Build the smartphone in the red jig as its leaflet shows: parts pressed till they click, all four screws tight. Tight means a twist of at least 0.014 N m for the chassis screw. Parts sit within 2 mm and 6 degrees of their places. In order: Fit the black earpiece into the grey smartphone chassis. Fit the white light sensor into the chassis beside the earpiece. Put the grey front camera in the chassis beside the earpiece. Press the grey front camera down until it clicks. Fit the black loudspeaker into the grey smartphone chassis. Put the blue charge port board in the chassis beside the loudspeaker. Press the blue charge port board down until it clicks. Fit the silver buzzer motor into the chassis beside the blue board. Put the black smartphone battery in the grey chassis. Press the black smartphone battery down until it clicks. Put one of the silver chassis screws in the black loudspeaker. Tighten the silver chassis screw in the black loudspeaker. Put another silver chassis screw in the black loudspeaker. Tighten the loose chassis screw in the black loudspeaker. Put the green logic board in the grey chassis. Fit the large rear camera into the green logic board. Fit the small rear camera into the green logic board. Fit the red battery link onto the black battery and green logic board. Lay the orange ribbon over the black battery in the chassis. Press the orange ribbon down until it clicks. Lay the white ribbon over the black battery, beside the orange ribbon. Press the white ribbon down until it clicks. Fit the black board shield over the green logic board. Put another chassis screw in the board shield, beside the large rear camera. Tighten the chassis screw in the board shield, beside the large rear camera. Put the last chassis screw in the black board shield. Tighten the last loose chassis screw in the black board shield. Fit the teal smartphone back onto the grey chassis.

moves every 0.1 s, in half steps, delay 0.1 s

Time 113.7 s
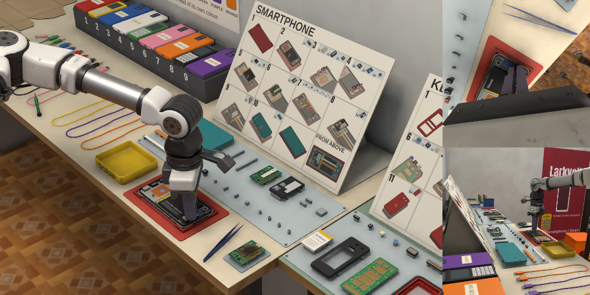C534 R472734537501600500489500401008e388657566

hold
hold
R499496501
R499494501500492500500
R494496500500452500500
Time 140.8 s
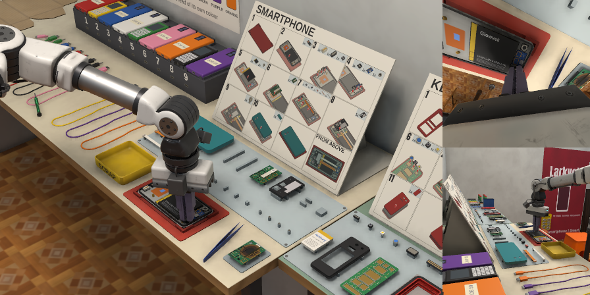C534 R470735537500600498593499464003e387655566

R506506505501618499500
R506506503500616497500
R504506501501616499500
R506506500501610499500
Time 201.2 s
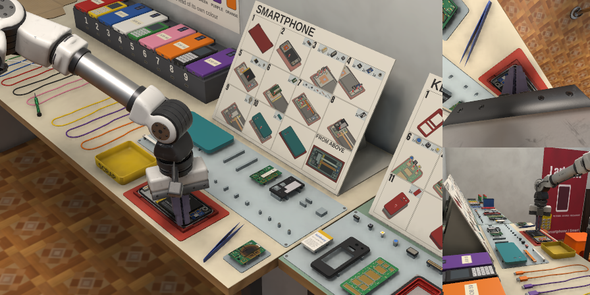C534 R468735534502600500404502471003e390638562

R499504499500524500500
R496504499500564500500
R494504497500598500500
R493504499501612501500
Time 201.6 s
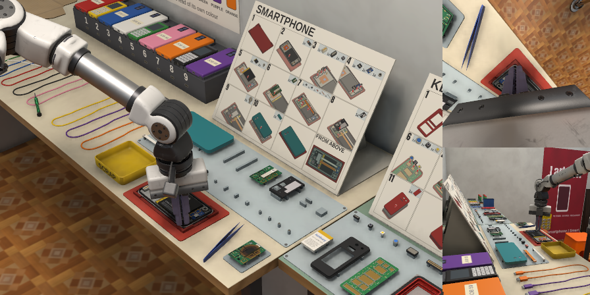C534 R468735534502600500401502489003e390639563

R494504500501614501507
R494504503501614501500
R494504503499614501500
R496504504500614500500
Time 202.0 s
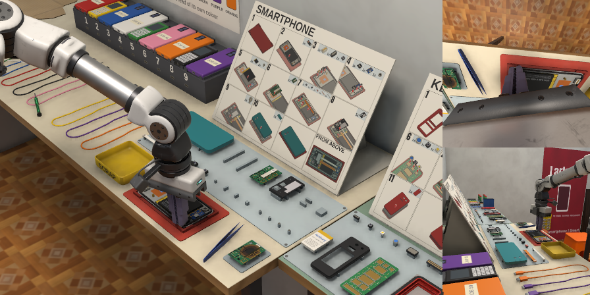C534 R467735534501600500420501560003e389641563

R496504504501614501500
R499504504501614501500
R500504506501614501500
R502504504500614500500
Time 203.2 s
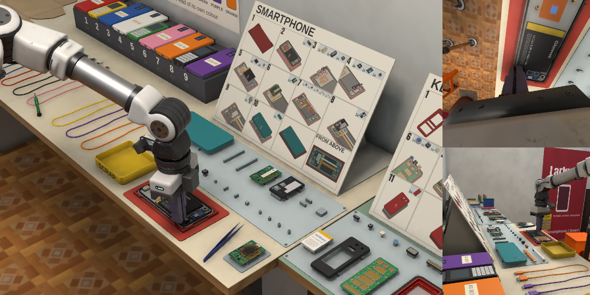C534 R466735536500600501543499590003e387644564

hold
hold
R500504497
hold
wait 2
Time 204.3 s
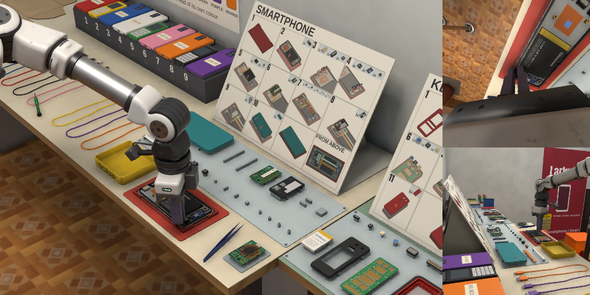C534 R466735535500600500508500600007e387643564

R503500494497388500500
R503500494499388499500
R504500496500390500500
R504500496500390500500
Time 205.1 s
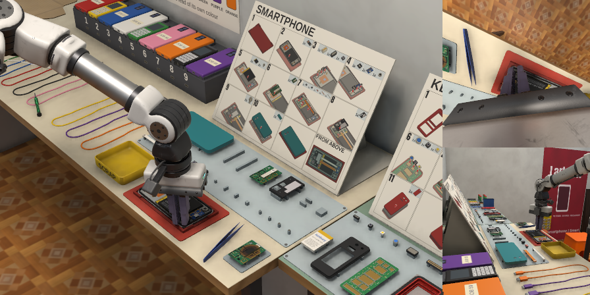C534 R468735534502600500400502502007e390638563

R504504501499432499500
R501504499499470501500
hold
hold
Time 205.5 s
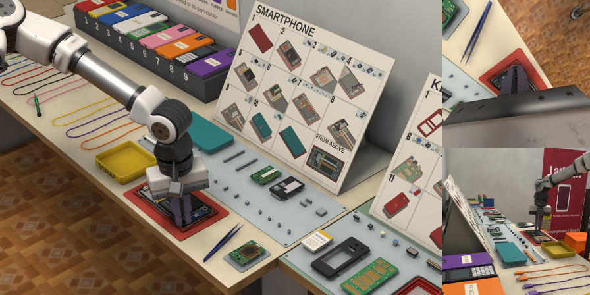C534 R468735534502600500404502471007e391637562

hold
R499504499500502500497
hold
hold
hold
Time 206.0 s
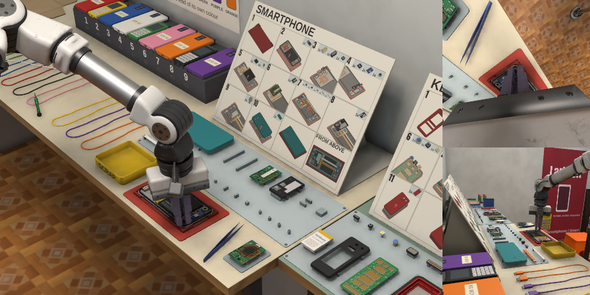C534 R468735534502600500404502471007e391637562

hold
hold
hold
hold
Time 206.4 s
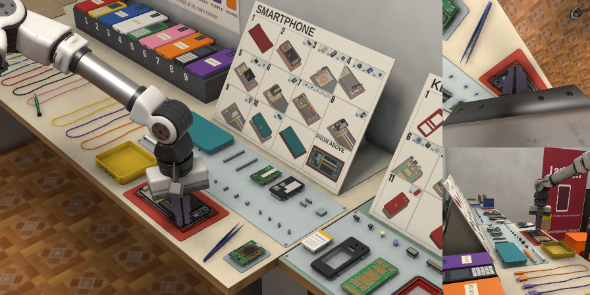C534 R468735534502600500404502471003e391637562

R497504500500524500507
R496504499500564500500
R494504500500598500500
R493504502501612501500
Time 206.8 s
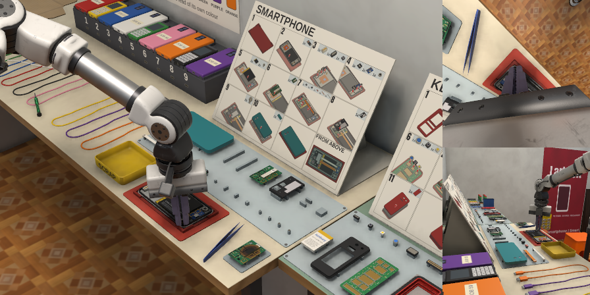C534 R468735534502600500400502497003e390638562

R493504502501614501500
R494504503501614501500
R496504504501614501500
R496504504501614501500
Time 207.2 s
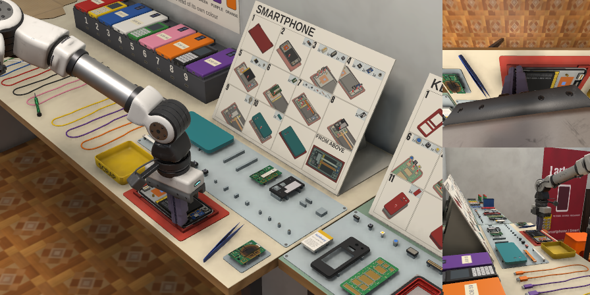C534 R466735534501600500426501568003e389640563

R497504506500614500500
R499504507499614501500
R500504506500614503500
R500504506501614501500
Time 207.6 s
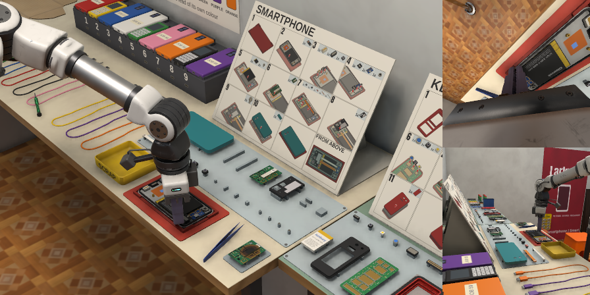C534 R466735535500600500494500600003e388642564

R502504504500592500500
R501504501500550500500
hold
R501504499500504500500
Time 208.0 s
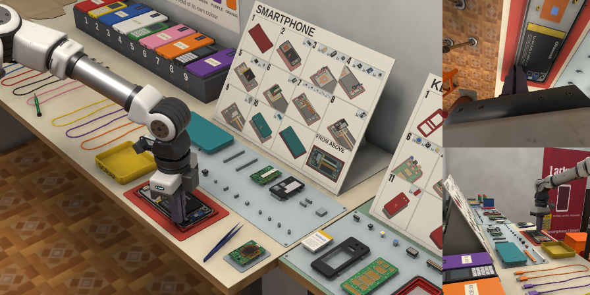C534 R466735536500600501542499591003e387643564

hold
hold
R500504497500502500510
R500504497500502500505
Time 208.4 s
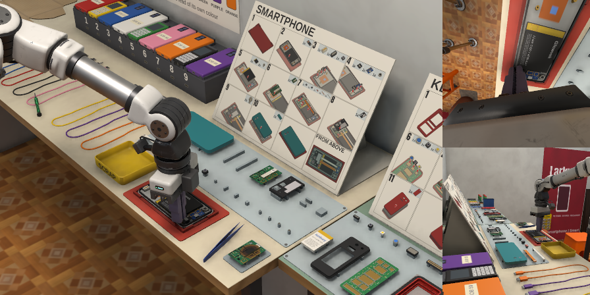C534 R466735536500600501543499590003e387643564

hold
hold
R500504497499494501500
R500502497497458500500
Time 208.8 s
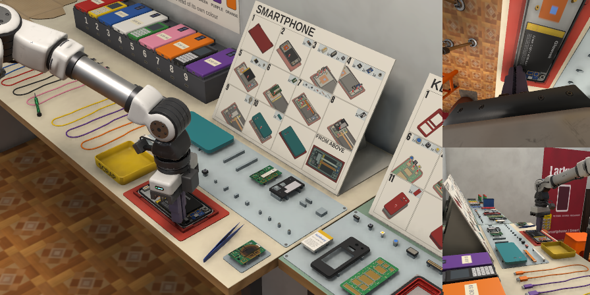C534 R466735536500600501542499591003e387643564

R500502494499420499500
R500500494499396499500
R501500493499390499500
R503498494499388499500
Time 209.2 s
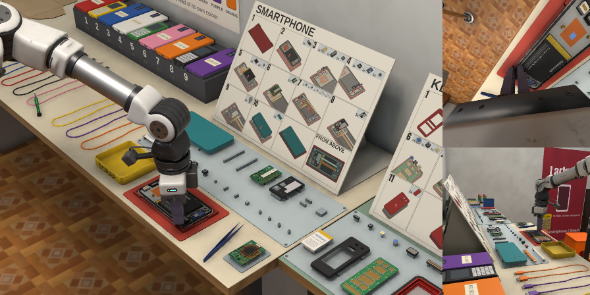C534 R466735535500600500489500599007e388642564

R503498494499388499500
R503500494497388500500
R504500496497390500500e504498498
R506500497499390499500
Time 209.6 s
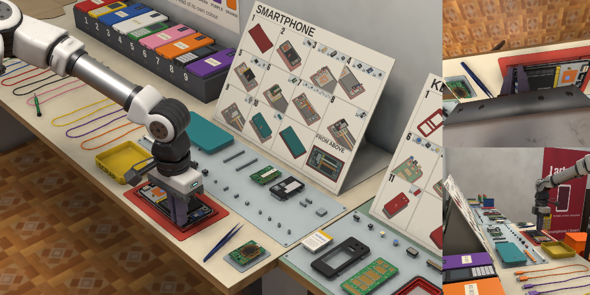C534 R467735534501600499423501564007e388640563

R506500500500390500500
R506502500500388500500
R506506500499396499500
R504504498499432499500
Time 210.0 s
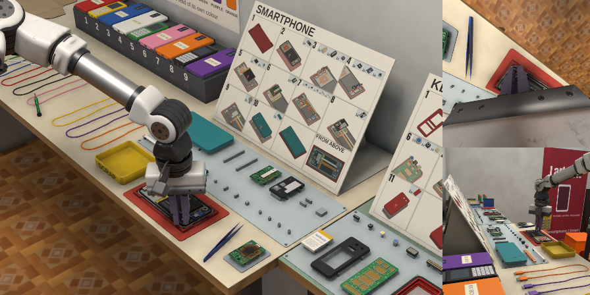C534 R468735534501600500400501492007e390639562

hold
R499504499499494501500
R499504499
hold
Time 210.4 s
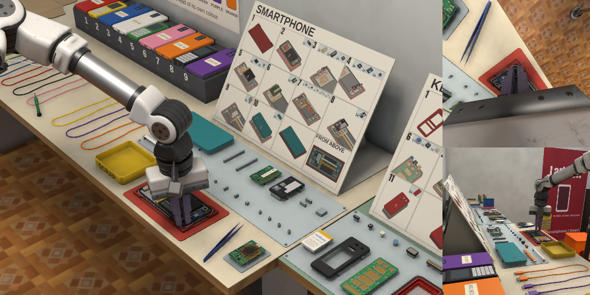C534 R468735534502600500404502471007e390638562

R499504499500502500497
hold
hold
hold
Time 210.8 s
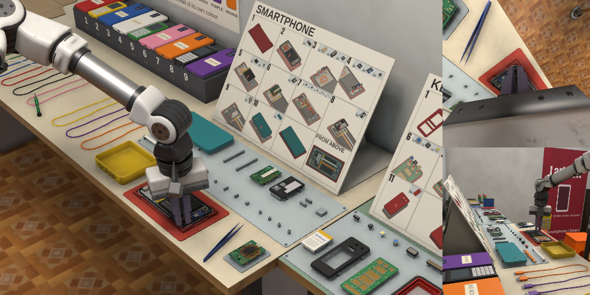C534 R468735534502600500404502471007e391638562

hold
hold
hold
hold
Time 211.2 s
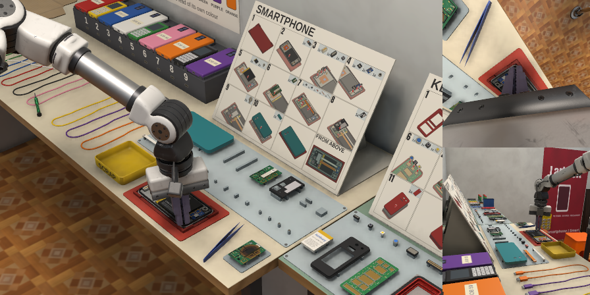C534 R468735534502600500404502472003e391638562

R499504499500524500507
R496504499500564500500
R493504499500598503500
R493504499500612503500
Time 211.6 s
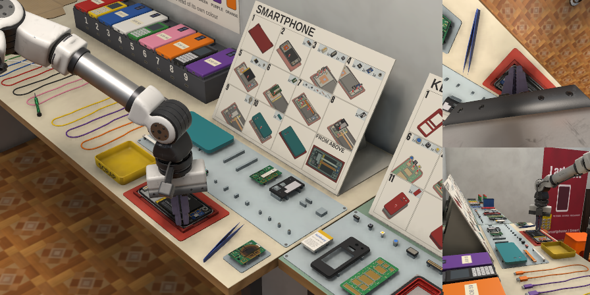C534 R468735534502600500400502498003e390638562

R493504502501614501500
R493504502500614500500
R494504503500614500500
R496504504501614501500
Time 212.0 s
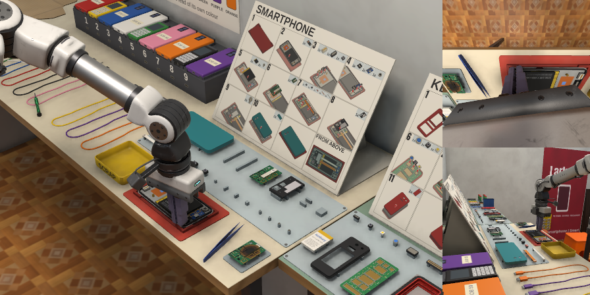C534 R467735534501600500426501568003e389640563

R496504504501614501500
R497504506501614501500
R499504504500614503500
R500504506500614503500
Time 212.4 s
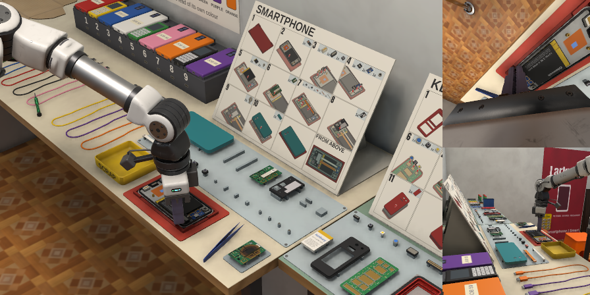C534 R466735535500600500494500600003e387642564

R502504504501590501500
R501504501500550500500
hold
hold
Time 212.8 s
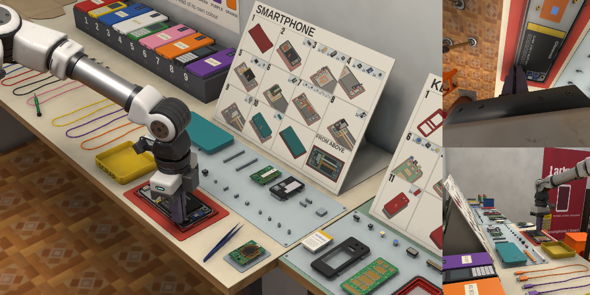C534 R466735536500600501542499591003e387643564

hold
R499504499500502500510
R499504499500502500505
hold
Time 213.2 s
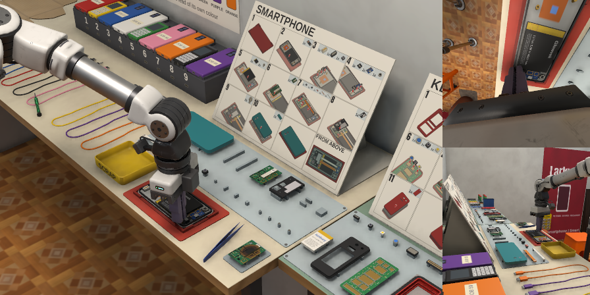C534 R466735536500600501543499590003e387643564

hold
R500504497499478501500
R498502496497438500500
R500502494499404499500
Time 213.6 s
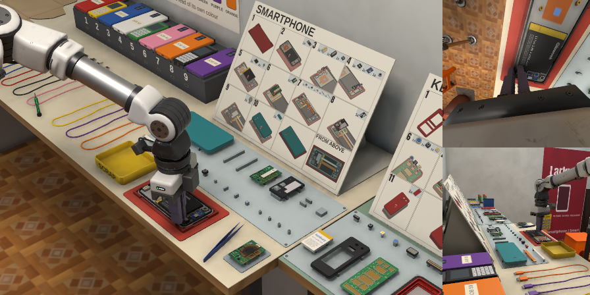C534 R466735536500600500526500597007e387643564

R500500494499392499500
R501498493500390500500
R503498494497390500500
R504500496499388499500
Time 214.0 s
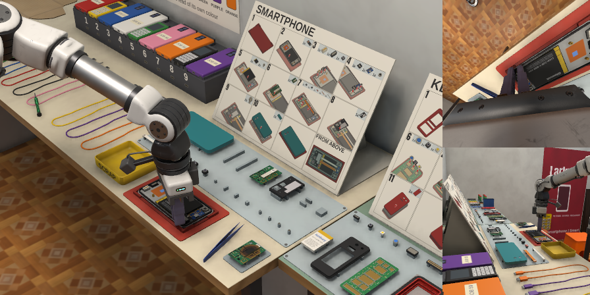C534 R466735534500600500461500592007e388642564

R503500497499388499500
R504500496499390499500
R506500497499390499500
R507502498497388500500
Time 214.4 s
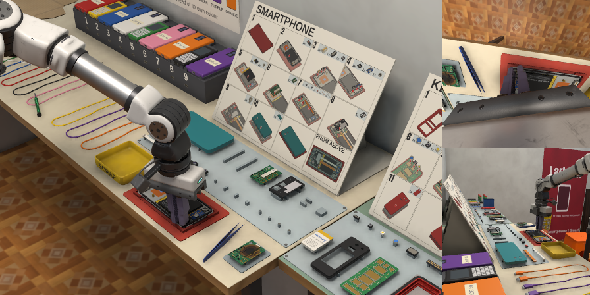C534 R467735534502600499405502531007e389639563

R506504500497388500500
R504504501500412500500
R501504499500454500500
R500504497500486500500
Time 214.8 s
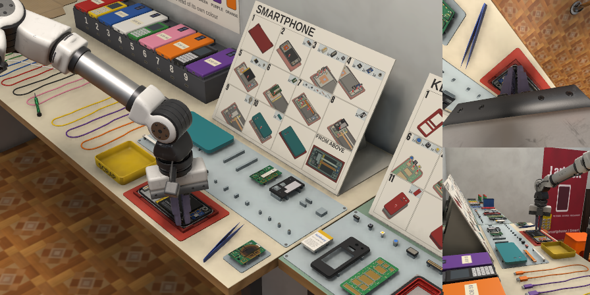C534 R468735534502600500404502472007e391637562

hold
R499504499
R499504499499502501497
R499506499
R500508500
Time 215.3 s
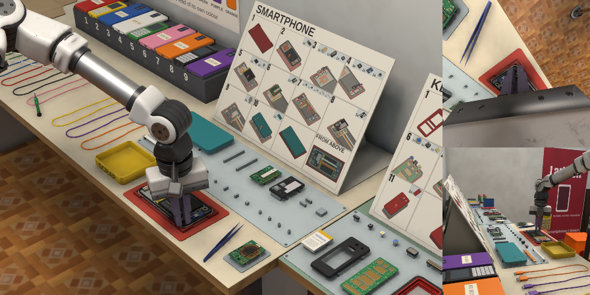C534 R468735534502600500404502472007e391637562

hold
R499508499500508500500
R496508499500544500500
R494508500500584500500
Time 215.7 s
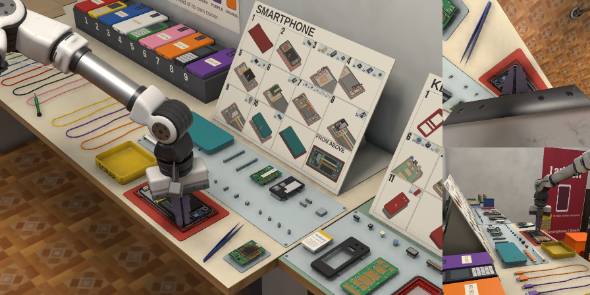C534 R468735534502600500404502473003e391637562

R494508500499606501507
R493508502501612501500
R494508503501614501500
R494508503501614501500
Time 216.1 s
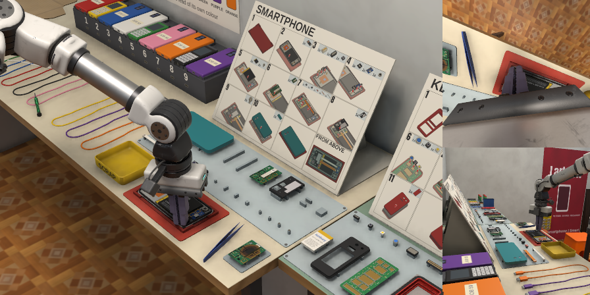C534 R467735534501600500406501535003e390639563

R496508504499614501500
R497508506500614500500
R497508506500614500500
R500508506501614501500
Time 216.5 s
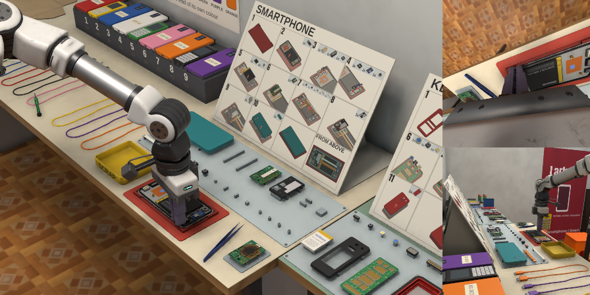C534 R466735535500600500457500590003e388641563

R500508506501614501500
R503508506501608501500
R503508503500572500500
R501508501499532501500
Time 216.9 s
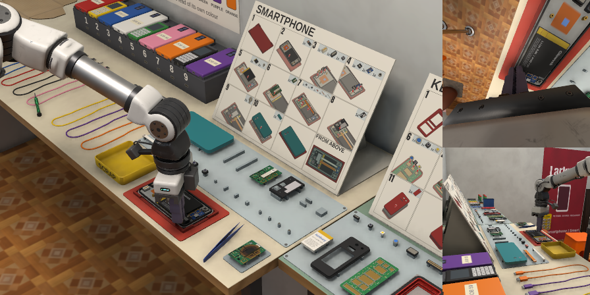C534 R466735536500600501537499593003e387643564

hold
hold
R501506499500502500510
R501504499500502500505
hold
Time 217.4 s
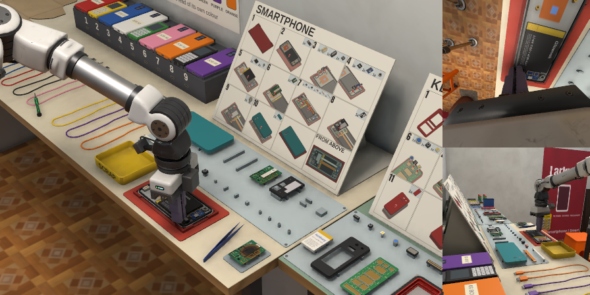C534 R466735536499600501543500590003e387643564

hold
hold
R500504500500502500497
hold
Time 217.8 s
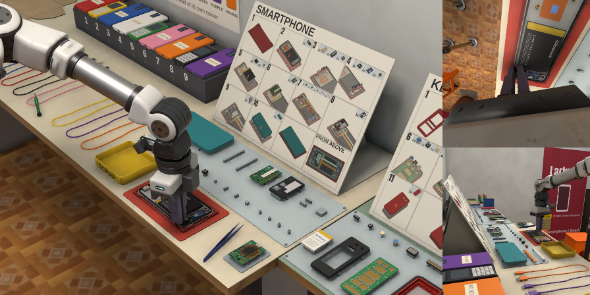C534 R466735536499600501543500590007e388643564

hold
hold
hold
hold
R499502499500460500500
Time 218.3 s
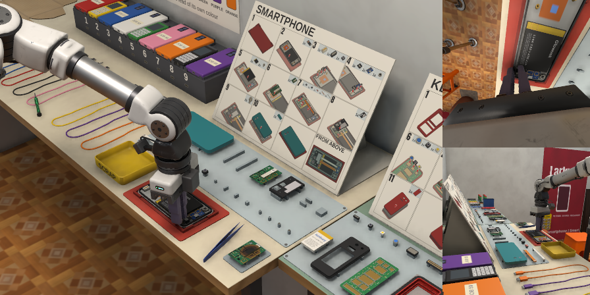C534 R466735536500600501543500590009e388643564

R498500496499420499500
R500498494499398499503
R500500494499396499503
R501502493497396500503
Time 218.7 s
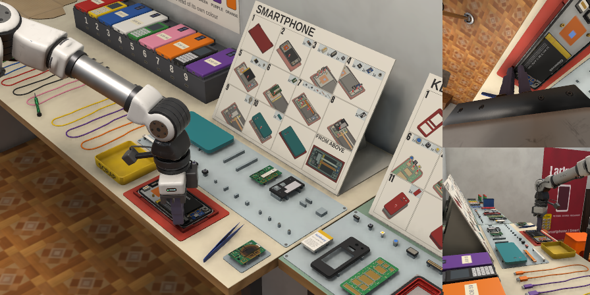C534 R466735535500600500483500599009e388641563

R501506496497402500503
R503504497500436500497
hold
hold
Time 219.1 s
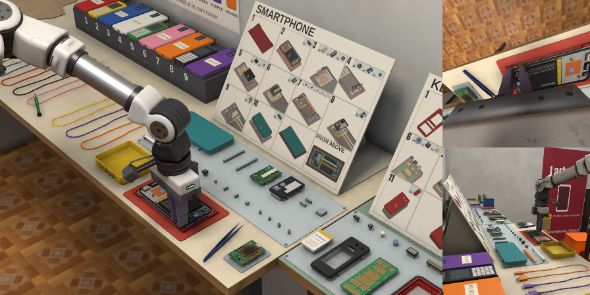C534 R467735534501600500441500581013e389640563

R497504500499500501500
R499504499
hold
hold
R499508499500502500497
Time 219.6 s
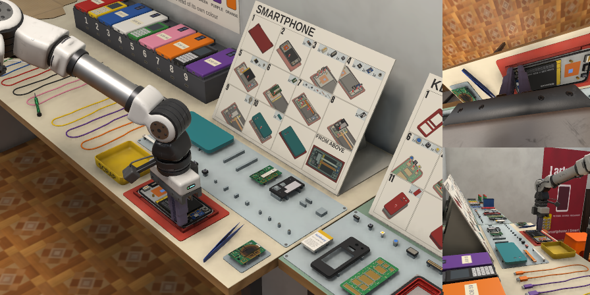C534 R467735535500600500440500580010e389640563

R499510499
R499510499499502499497
hold
R499510499499500501500
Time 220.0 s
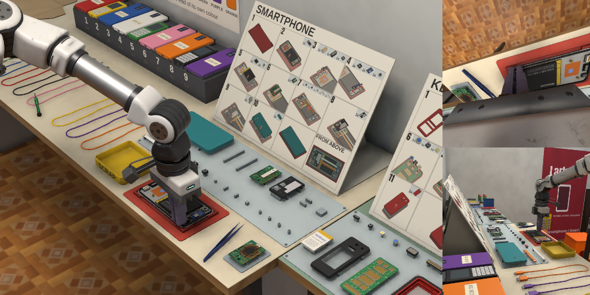C534 R466735534501600500441500580003e389640563

R499510499499500501507
hold
hold
hold
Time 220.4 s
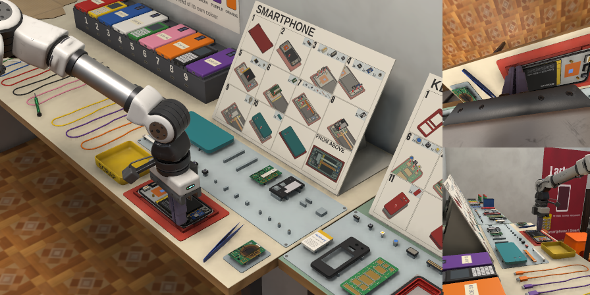C534 R466735534501600500440501580003e388640563

hold
R497510500499542501500
R496510502500582503500
R496510504500604503500
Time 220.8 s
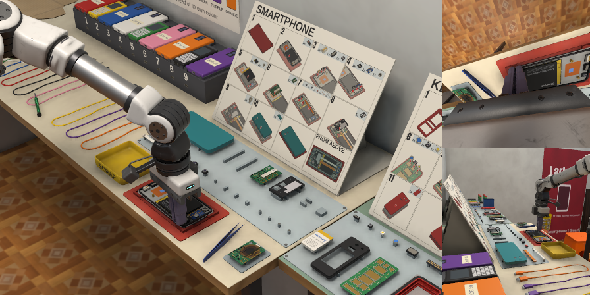C534 R466735534501600500447500585003e388640563

R499510504500606503500
R500510506499608501500
R502510504500602500500
R501510501500566500500
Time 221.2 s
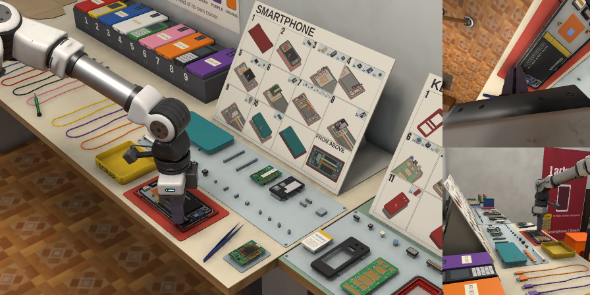C534 R466735536500600500524500597003e387643564

R501510499501530501500
hold
hold
R500508497497502500510
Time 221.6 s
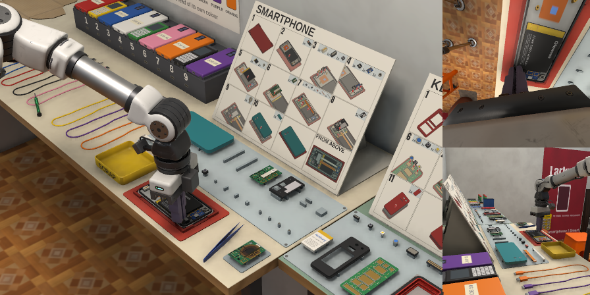C534 R466735536500600502543499590003e388643564

R500504497497502500505
hold
hold
hold
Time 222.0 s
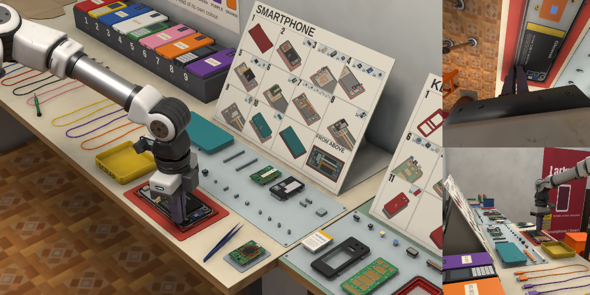C534 R466735536500600501543499590006e387643564

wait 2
R500500500500500500513
R500494500
R501482501
R510472507500494500500
R537476528500476500500
